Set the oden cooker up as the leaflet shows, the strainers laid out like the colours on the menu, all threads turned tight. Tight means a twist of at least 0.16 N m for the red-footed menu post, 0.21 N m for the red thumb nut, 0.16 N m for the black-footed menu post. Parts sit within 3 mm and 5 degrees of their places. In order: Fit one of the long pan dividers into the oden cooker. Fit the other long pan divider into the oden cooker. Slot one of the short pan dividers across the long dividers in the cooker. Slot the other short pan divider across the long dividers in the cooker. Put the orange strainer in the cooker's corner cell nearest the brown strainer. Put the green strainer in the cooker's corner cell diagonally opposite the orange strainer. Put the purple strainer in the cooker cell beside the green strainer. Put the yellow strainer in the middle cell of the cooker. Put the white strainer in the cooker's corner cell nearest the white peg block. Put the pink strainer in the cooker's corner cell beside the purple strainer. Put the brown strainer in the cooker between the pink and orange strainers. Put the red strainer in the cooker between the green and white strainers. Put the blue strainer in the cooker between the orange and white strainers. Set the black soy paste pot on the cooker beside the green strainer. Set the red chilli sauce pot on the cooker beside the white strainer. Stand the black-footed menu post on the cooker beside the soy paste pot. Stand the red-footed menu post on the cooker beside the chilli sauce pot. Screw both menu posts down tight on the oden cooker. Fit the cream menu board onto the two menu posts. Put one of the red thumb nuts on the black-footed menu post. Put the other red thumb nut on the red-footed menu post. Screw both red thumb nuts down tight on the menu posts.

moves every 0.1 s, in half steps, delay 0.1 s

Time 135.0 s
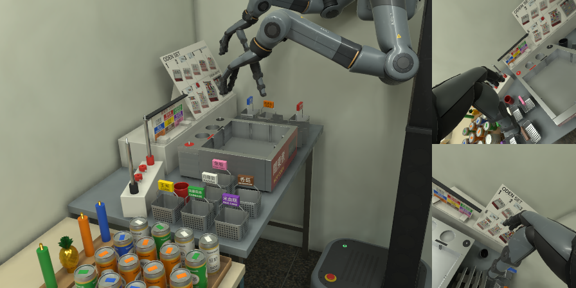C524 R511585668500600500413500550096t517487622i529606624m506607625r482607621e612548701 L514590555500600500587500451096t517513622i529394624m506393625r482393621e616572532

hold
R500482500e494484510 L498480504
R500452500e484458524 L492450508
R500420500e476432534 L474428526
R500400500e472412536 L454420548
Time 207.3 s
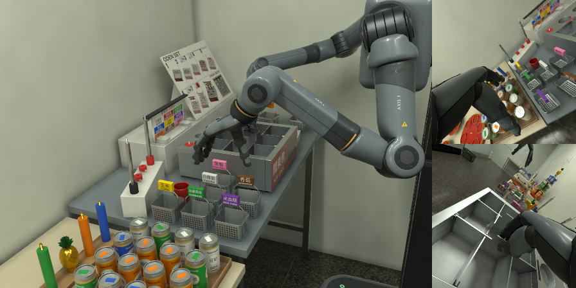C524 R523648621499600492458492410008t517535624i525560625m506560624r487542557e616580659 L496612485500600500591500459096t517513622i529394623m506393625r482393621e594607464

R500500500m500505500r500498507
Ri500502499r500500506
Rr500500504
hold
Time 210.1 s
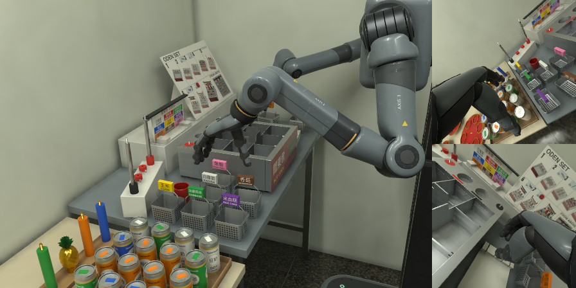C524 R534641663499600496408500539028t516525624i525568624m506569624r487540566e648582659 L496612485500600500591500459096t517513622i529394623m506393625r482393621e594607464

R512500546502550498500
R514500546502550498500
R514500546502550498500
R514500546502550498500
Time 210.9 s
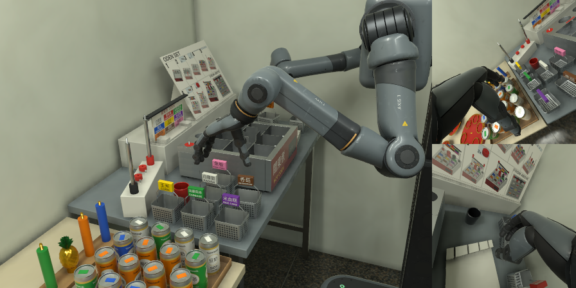C524 R540641684499600498462502592028t516525624i525568624m506569624r487540566e641591653 L496612485500600500591500459096t517513622i529394623m506393625r482393621e594607464

R512500544502550498500
R512500546502550498500
R512498546502550498500
R512498546502550498500
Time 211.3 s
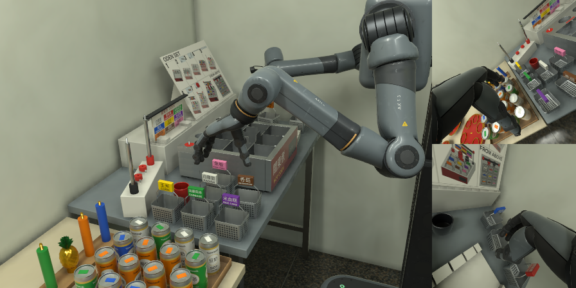C524 R543641694500600499500501600028t516525624i525568624m506569624r487540566e632593652 L496612485500600500591500459096t517513622i529394623m506393625r482393621e594607464

R514500546502550498500
R514500548502550500500
R512500546502550500500
R512500542502546498500
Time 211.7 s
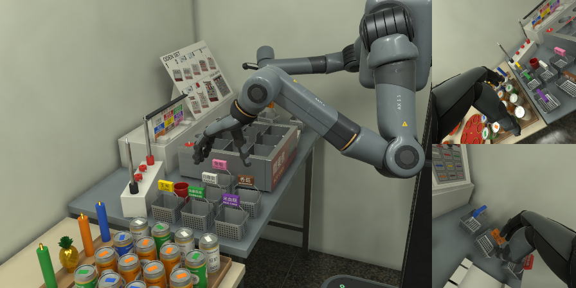C524 R546641705500600499537501593028t516525624i525568624m506569624r487540566e621592650 L496612485500600500591500459096t517513622i529394623m506393625r482393621e594607464

R512502538502542498500
R508512526502528500500
R504518514502514500500
R502514504
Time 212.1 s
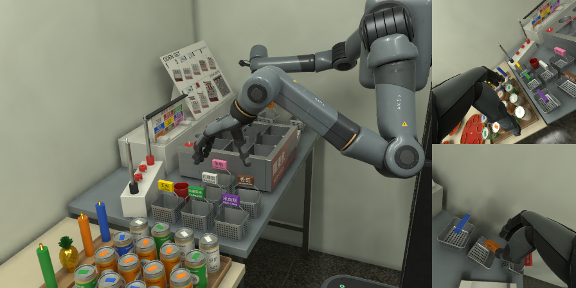C524 R548643712500600500560500580028t516525624i525568624m506569624r487540566e613590650 L496612485500600500591500459096t517513622i529394623m506393625r482393621e594607464

hold
hold
hold
R500520502
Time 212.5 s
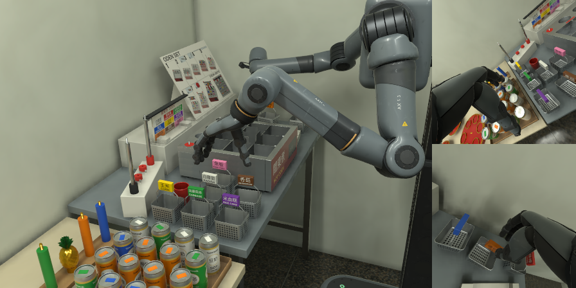C524 R548644712500600501561499579028t516525624i525568624m506569624r487540566e613590649 L496612485500600500591500459096t517513622i529394623m506393625r482393621e594607464

R500542504t500505500i500499500m500498500
R500546502t500507500i500496500m500496500e494500496
R500538500m500496500
R500520500t500505500i500496500m500495500
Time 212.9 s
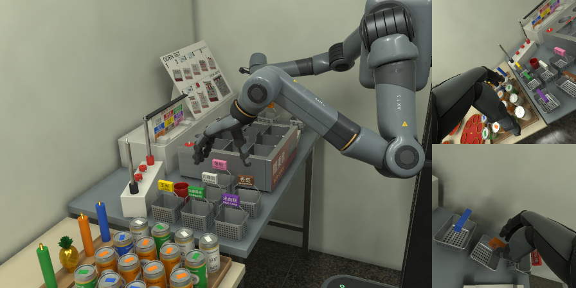C524 R548652712501600501561499579020t517530624i525566624m506566624r487540566e611590648 L496612485500600500591500459096t517513622i529394623m506393625r482393621e594607464

R500506498t500505500i500496500m500495500
Rt500505500i500496500m500495500
Rt500505500i500496500m500495500
Rt500500499i500496500m500501500
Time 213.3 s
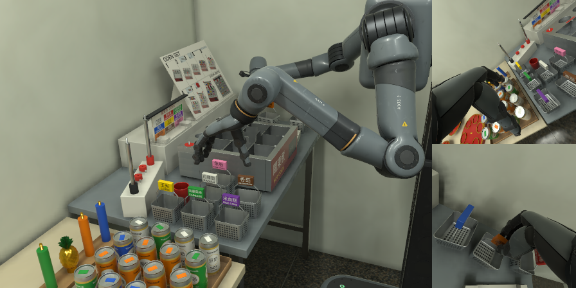C524 R548654712500600501561499579011t517534624i525562624m506561625r487540566e611591648 L496612485500600500591500459096t517513622i529394623m506393625r482393621e594607464

Rt501505498i500499500m500498499
Rt501512496i500497499m500496498r500500498
Rt502517495i500495498m500493497r500500497
R500494500t502516495i499493498m500493497r500500497
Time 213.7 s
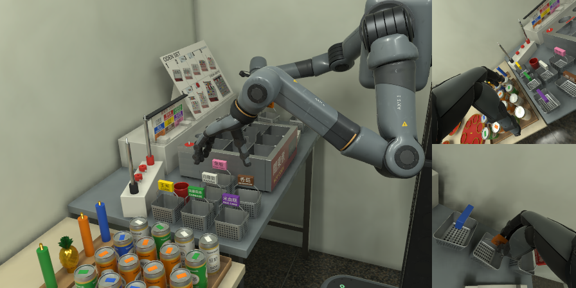C524 R548654712501600501561499579009t517536623i525561625m506561625r487540565e611591648 L496612485500600500591500459096t517513622i529394623m506393625r482393621e594607464

R500464500500498500500i499492497m500492497r500500497
R498428496r500500497
R496400480500492500500r500500497
R494388458500484500500r500500497
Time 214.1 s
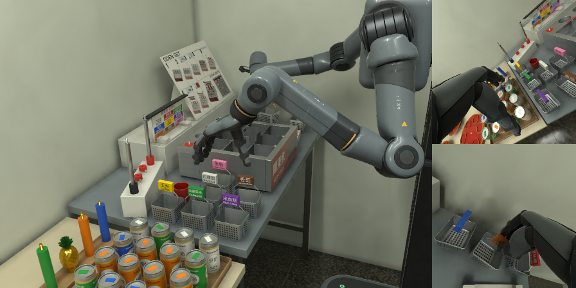C524 R548643711500600501560499580008t517536623i525561624m506560625r487540561e615590651 L496612485500600500591500459096t517513622i529394623m506393625r482393621e594607464

R488400428500472500500
R483424404498464498500r500501498e538508504
R481448386498456498500e536512498
R479466378498452500500e530516492
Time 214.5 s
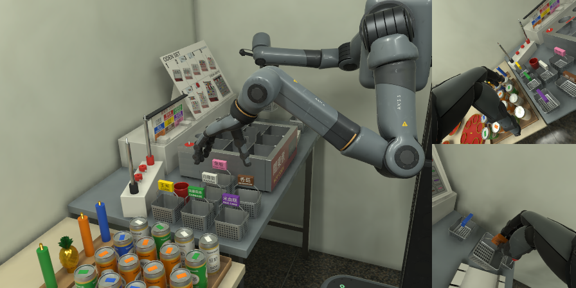C524 R545623695500600501540499592008t517536623i525561624m506560625r487541558e624592651 L496612485500600500591500459096t517513622i529394623m506393625r482393621e594607464

R477476374498452500500r500501499e522516490
R477478372498450498500e512512490
R477478372498450498500e504510490
R477478372498452500500e496508490
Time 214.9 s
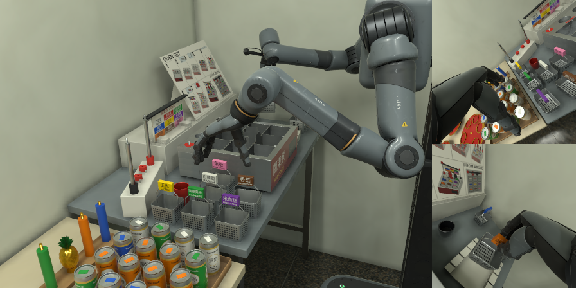C524 R541617667500600501504499600008t517536623i525561624m506560625r487542557e627595649 L496612485500600500591500459096t517513622i529394623m506393625r482393621e594607464

R477478370498450500500e488508490
R477478374498450500500e478504490
R477478376498452500500e470504488
R477476374498452500500e462502484
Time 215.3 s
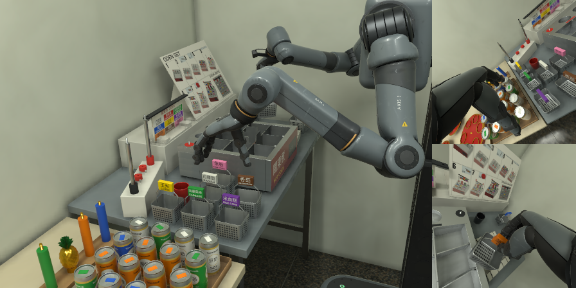C524 R536612639499600501467499595008t517536623i525561624m506560625r487542557e623596647 L496612485500600500591500459096t517513622i529394623m506393625r482393621e594607464

R477476372500450500500e456500482
R477478374500450500500e452500480
R477478376498452500500e446498476
R477478376498452498500e442496472
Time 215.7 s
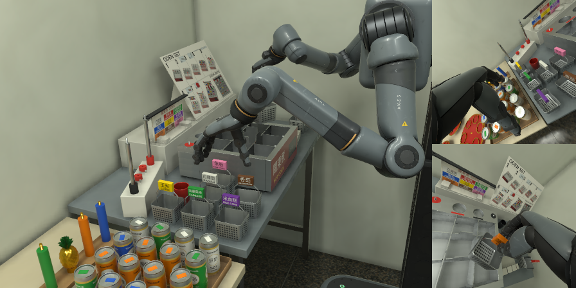C524 R531607611499600502435498576008t517536623i525561624m506560625r487542557e612596643 L496612485500600500591500459096t517513622i529394623m506393625r482393621e594607464

R477486376498452498500e444494470
R479502380498454500500e452496470
R485538408498464500500
R490570442498476500500
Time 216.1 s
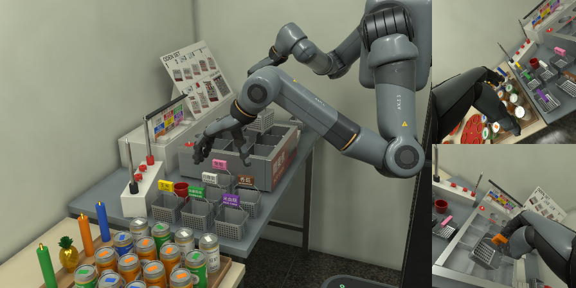C524 R527606585499600501413498549008t517536623i525561624m506560625r487542557e602595637 L496613485500600500591500459096t517513622i529394623m506393625r482393621e594607464

R496566476
R500546496
R500524502
hold
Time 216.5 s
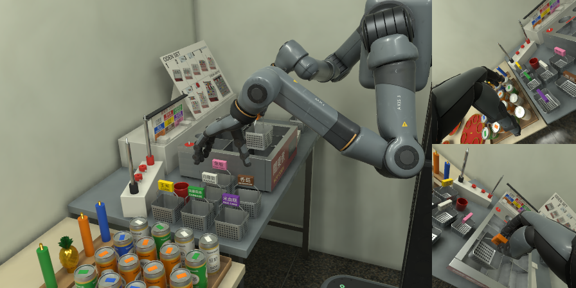C524 R526618580499600501410499543008t517536623i525561624m506560625r487542557e605597636 L496612485500600500591500459096t517513622i529394623m506393625r482393621e594607464

hold
hold
hold
R506516498502494504500
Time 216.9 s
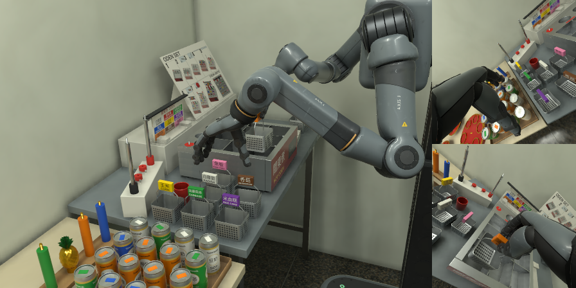C524 R526619580499600501410499543008t517536623i525561624m506560625r487542557e605597636 L496612485500600500591500459096t517513622i529394623m506393625r482393621e594607464

R510534494506490506500
R508548496
R502556498e514502504
R500562500e512504504
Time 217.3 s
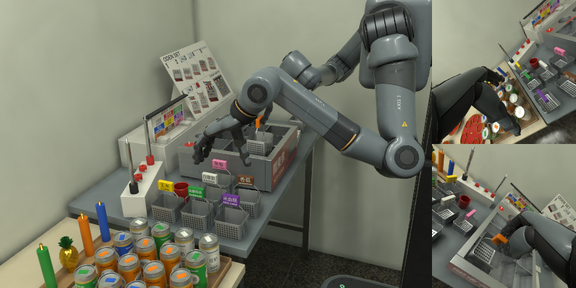C524 R527627579496600503408495539008t517536623i525561624m506560625r487542557e609598637 L496612485500600500591500459096t517513622i529394623m506393625r482393621e594607464

R500558500e512506500
R500546500
R500532500
R500516500
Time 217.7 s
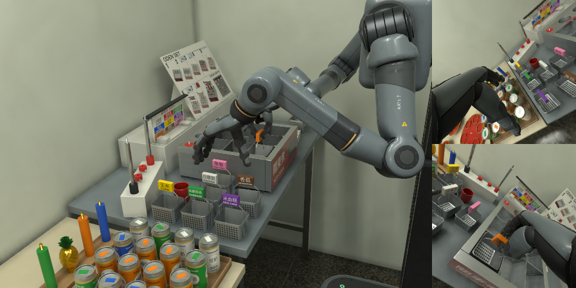C524 R527638579497600503408496539008t517536623i525561624m506560625r487542557e611599637 L496612485500600500591500459096t517513622i529394623m506393625r482393621e594607464

hold
R500502500
Rt501514495m500492496r500501499
hold
R502500500
R502498500
R502498500
hold
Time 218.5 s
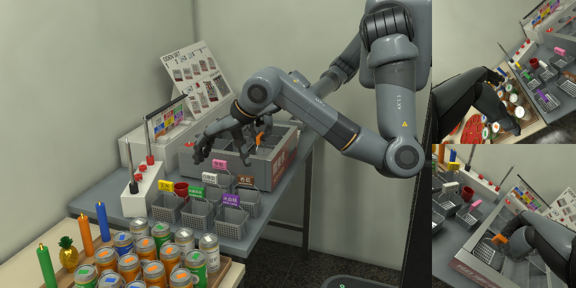C524 R527639579497600503408496539008t516536623i525561624m506560624r486543556e611599637 L496612485500600500591500459096t517513622i529394623m506393625r482393621e594607464

R502500498
R502502498
R500502500
hold
R500502500
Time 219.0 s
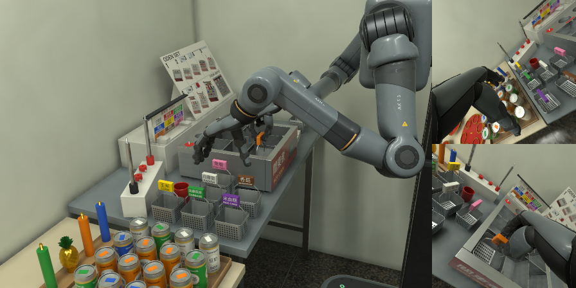C524 R527639579496600503408495539008t516536623i525561624m506560624r486543556e611599637 L496612485500600500591500459096t517513622i529394623m506393625r482393621e594607464

hold
Rt501510497i500494498m500494498
Rt500504499i500498499m500498499
Rt500499500i500501500m500501500
Rt500499500i500501500m500501500
Rt500498500i500502500m500502500
Rt500498500i500502500m500502500
Rt500493500i501505500m500505500r500499502
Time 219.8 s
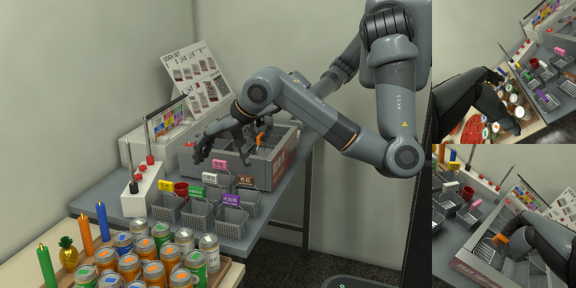C524 R527640578497600503408496539014t516534624i525564624m506563625r486543556e611600637 L496612485500600500591500459096t517513622i529394623m506393625r482393621e594607464

Rt500492500i501506500m500506500r500499505
Ri500504500m500504500r500499505
Rt501496500i500501500r500499505
Rr500499505
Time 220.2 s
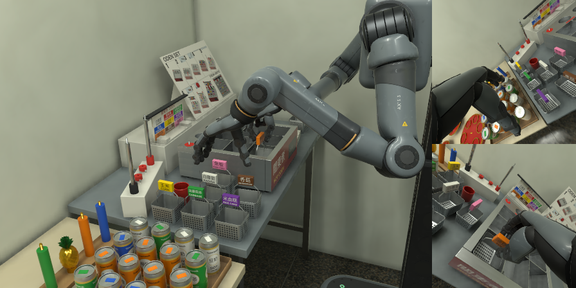C524 R527640578496600503408496539026t516526624i526569624m506568625r487542562e611600637 L496612485500600500591500459096t517513622i529394623m506393625r482393621e594607464

Rr500499504
Rr500499503
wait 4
Lr501508501
Lr503537497
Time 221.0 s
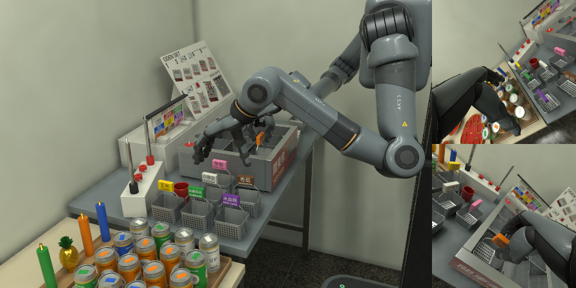C524 R527640578496600503408496539027t517525624i525569624m506568625r487540566e611599637 L496612485500600500591500459096t517513622i529394623m506393625r482393621e594607464

Lr505562472
Lr504552452
Lr501526456
hold
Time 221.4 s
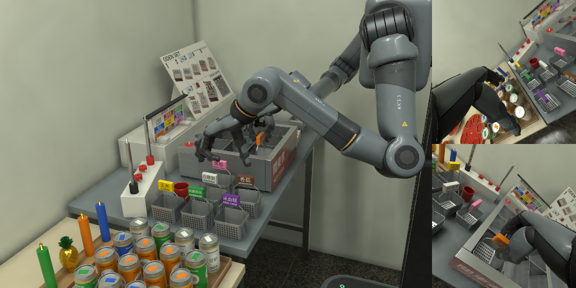C524 R527640578496600503408496539027t517525624i525569624m506568625r487540566e611599637 L496612485500600500591500459096t517513622i529394623m506393625r487459584e594607464

Lr500502492
Lr500500495
R502482506 L498496504500506500500t500495501i499505501m500506500r500499496
R504450516 L492490512500518500500t500489502i499511501m500511500
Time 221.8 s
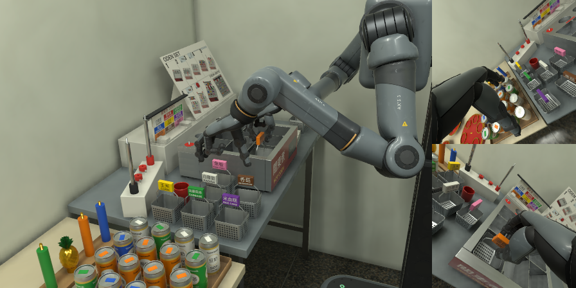C524 R527639579497600503408496539027t517525624i525569624m506568625r487540566e611599637 L496612485500600500591500458096t517513622i529394624m506393625r487461569e593607464

R508432544 L486496522500530500500t500486502i499511501m500512500
R514434582e530468558 L480514530500540500500t500489501i499512500m500512500
R521440604500500498500e548460570 L478530534500544500500i499512500m500512500
R521442612498500498500e558456568 L478532536500546500500i499511500m500512500
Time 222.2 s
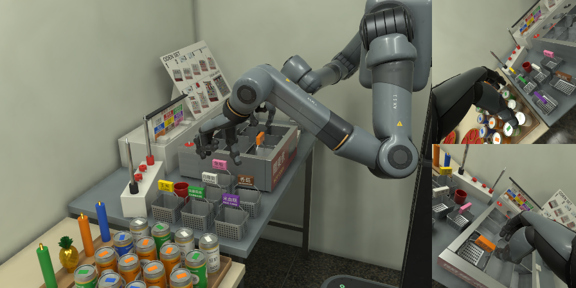C524 R530625592496600503408495539027t517525624i525568624m506568625r487540566e618593648 L492614490500600500577499437072t517498626i528410625m506409625r487460567e586606462

R521444612e562452562 L478532534500548502500t500497498i499511500m500512500
R521444610500502498500e564446556 L478532534502548502500t500492499i499512500m500512500
R523444610e566440550 L478532532502546500500t500490500i499512500m500512500
R523442612 L478532534500546500500t500488500i499506500m500505500
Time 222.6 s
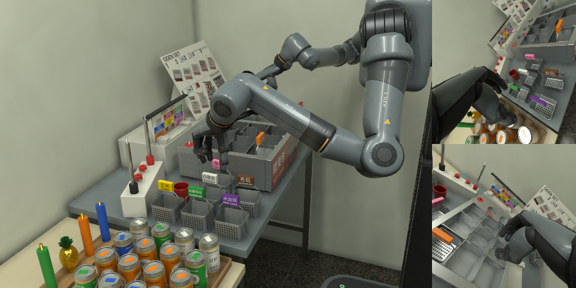C524 R534613616497600502408497540027t517525624i525568624m506568625r487540566e632581661 L487621498500600500550500413050t517492624i526425625m506424625r487460567e577603461

R521444612500502500500 L478532534500546500500t500489500i500504500m500505500
R521444612498502498500 L478532534500546500500t500489500
R521444612 L476532534500546500500t500498499i500504499m500503499r500500499
R521442612 L476532534500546502500t501488498i499508498m500508498r500500497
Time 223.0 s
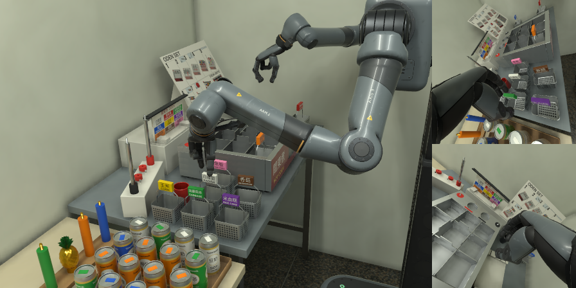C524 R539601641498600501409498540027t517525624i525568624m506568625r487540566e647567667 L482628506501600500516500401031t517479624i526431625m506431625r487460567e564600462

R521442610 L478532532500546502500t500497500i500499500m500501500r500500499
R523442610500502500500 L478532534500548500500t500493499i500502500m500502500
R523442612 L478532532500546500500t499502501i500496501m500496501r500500502
R521444612498502498500 L480532530500542500500
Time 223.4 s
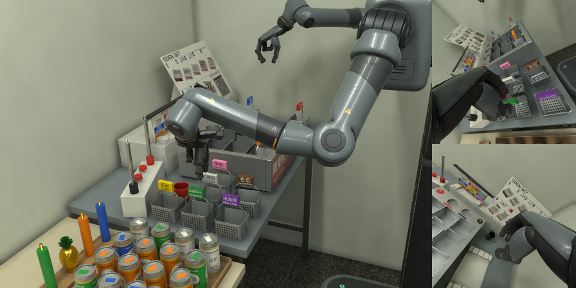C524 R544588666498600501409498541027t517525624i525568624m506568625r487540566e657555668 L477636513500600500480500402021t517472623i525434624m506434624r487460566e551596468

R517456596 L484530524500532500500
R512480570 L492526514500516502500
R508498542 L498520504500506502500
R506500516
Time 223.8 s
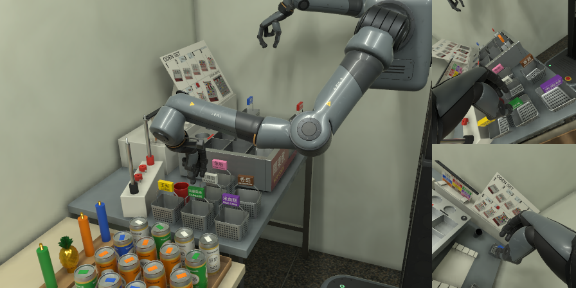C524 R547581685499600500409500542027t517525624i525568624m506568625r487540566e659552668 L475642518500600500461500408027t517475624i525431625m506431624r487460567e546594473

hold
R500500498
L500500500
hold
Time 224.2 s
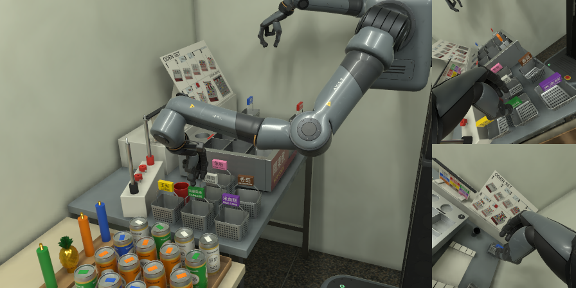C524 R548581686499600500409499542027t517525624i525568624m506568625r487540566e659552668 L475643518500600500460500408027t517475624i525431625m506431624r487460567e546594473

hold
L498522502
L494544506500502500500t500496500i500503500m500503500
L494548506t500494500i500505500m500505500
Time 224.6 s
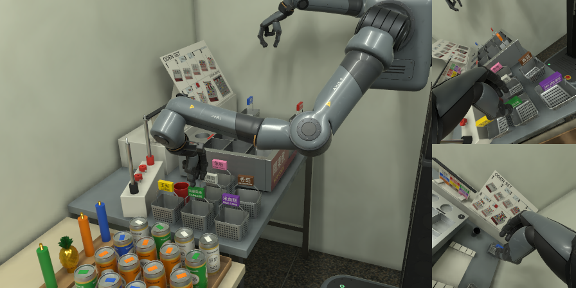C524 R548581686499600500409499542027t517525624i525568624m506568625r487540566e659552668 L474646518500600500460500408027t517475624i525431625m506431624r487460567e545594475

L498542502i499505500m500505500
L502526500t500495500i499505500m500505500
Lt500496500i499505500m500505500
Lt500496500i499506500m500505500
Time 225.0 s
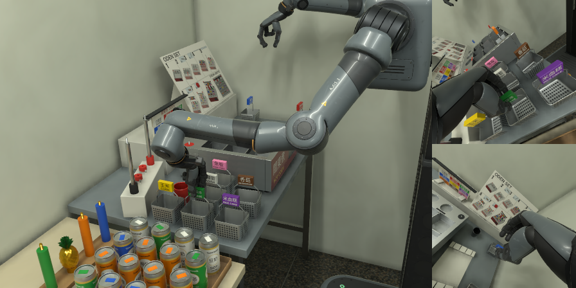C524 R547581686499600500409499542027t517525624i525568624m506568625r487540566e659552668 L474653519500600500460500409014t517468624i525438625m506438625r487460567e545595476

Lt500495500i499506500m500505500
Lt500498499i500502499m500501499
Lt501492497i500503498m500502498r500500499
Lt502486495i500506497m500505497r500500497
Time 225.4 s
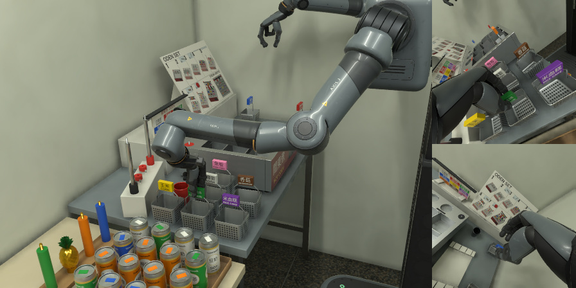C524 R548581686499600500409499542027t517525624i525568624m506568625r487540566e659552668 L474653519500600500460500408010t516468624i525441625m506441625r487460567e545595476

Lt502484494i499508497m500507497
L500492500t502485495r500500497
L500462500r500500497
L500428500r500500497
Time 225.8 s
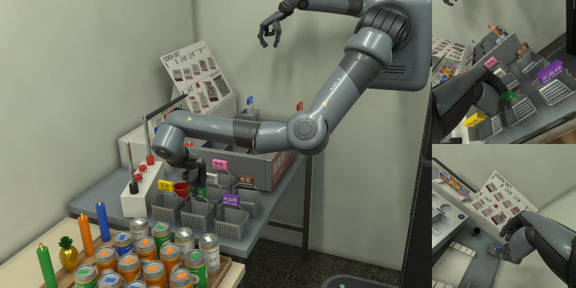C524 R548581686499600500409499542027t517525624i525568624m506568625r487540566e659552668 L474652519500600500460500408008t517465623i525441625m506441624r487460563e545595475

L500398502r500500497
L502380506500498498500
L506376522500492498500r500500497e488478480
Re502492500 L512388544500484498500e490480482
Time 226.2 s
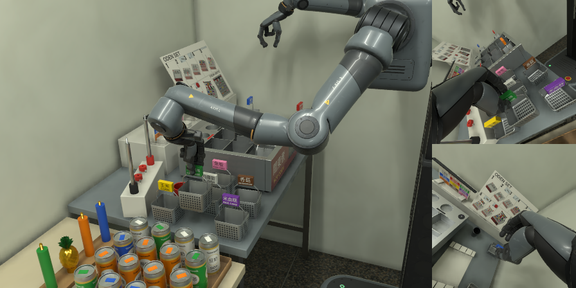C524 R548581686499600500409499542027t517525624i525568624m506568625r487540566e659552668 L474629520500600500461500408008t517465623i525441625m506441624r487460560e543591471

L522414574500474500500
L529444600502464500500r500499499
L535470618502458498500
L537488624500456498500
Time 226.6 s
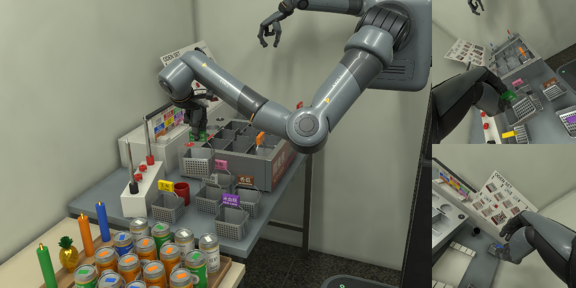C524 R548581686500600500409499542027t517525624i525568624m506568625r487540566e659551668 L479612537500600500483500402008t517465623i525441625m506441624r487459558e544593474

L537498624500456500500r500499499
L537500624502456502500
L537500624502456502500e512528564
L537500624500456500500e508524574
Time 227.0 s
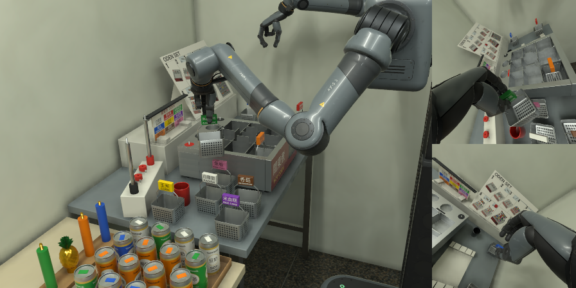C524 R548581686500600500409499542027t517525624i525568624m506568625r487540566e659551668 L487611565500600500516500401008t517465623i525441625m506441624r487458557e546599485

L537500622500456500500e506518578
L537500624500456502500
L537500624500456502500
L537500624500456502500e497490588
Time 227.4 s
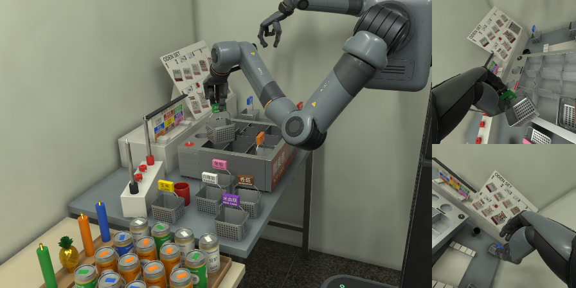C524 R548581686499600500409499542027t517525624i525568624m506568625r487540566e659551668 L495611592500600500548499412008t517465623i525441625m506441624r487458557e547601504

L537502624500454500500e472466576
L537502624500454500500e454444574
L535504622500454502500e454430584
L533506618500456502500e465420596
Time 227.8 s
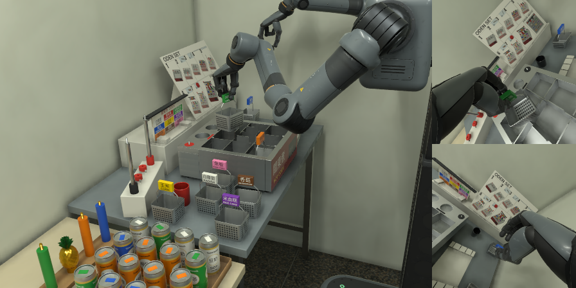C524 R548581686499600500409499542027t517525624i525568624m506568625r487540566e659551668 L503611619501600500574499433008t517465623i525441625m506441624r487458557e540591522

L527512604500460502500e491430598
L520518584500466502500e521454590
L512526550500480500500e524480556
L502528516500492500500
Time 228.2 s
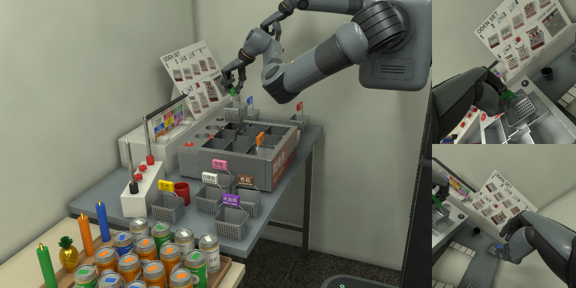C524 R548582686499600500409499542027t517525624i525568624m506568625r487540566e659551668 L510614641500600500590500456008t517465623i525441625m506441624r487458557e541580540

L496518498
hold
hold
hold
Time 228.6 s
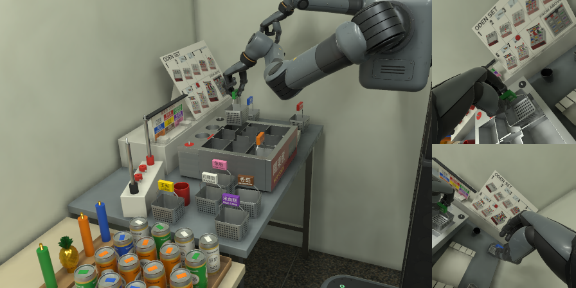C524 R547581686499600500409499542027t517525624i525568624m506568625r487540566e659551668 L509617641500600500590500457008t517465623i525441625m506441624r487458557e542580540

hold
L500520500502502502500
L498540500504504506500
L498554500t501486496i499509497r500499500
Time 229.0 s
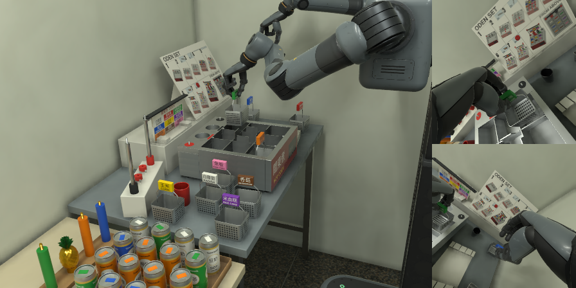C524 R548581686499600500409499542027t517525624i525568624m506568625r487540566e659551668 L510621641499600501590501456008t517465623i525441625m506441624r487458557e542582539

L500558500
L502562500
L502560500e504504500
L500548500e494492500
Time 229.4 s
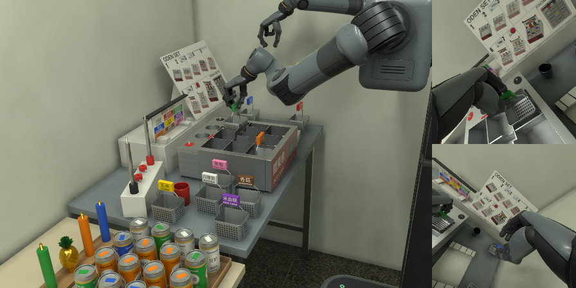C524 R548581686499600500409499542027t517525624i525568624m506568625r487540566e659551668 L509634641498600501590503456008t516466623i525441624m506441624r486457557e545584539

L498532498e496496500
L500518498e502502500
Le502502500
hold
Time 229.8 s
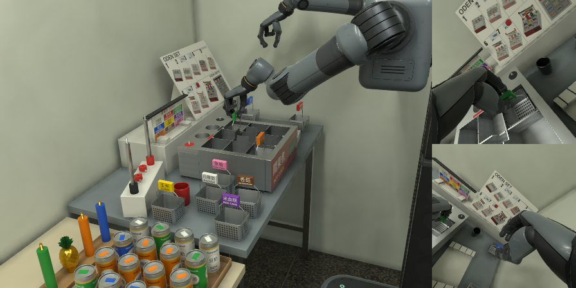C524 R548581686499600500409499542027t517525624i525568624m506568625r487540566e659551668 L509640642497600502590503456008t516465623i525441624m506441624r486457557e545584540

hold
L500500500
L500498500500498500500
L502498500500496500500
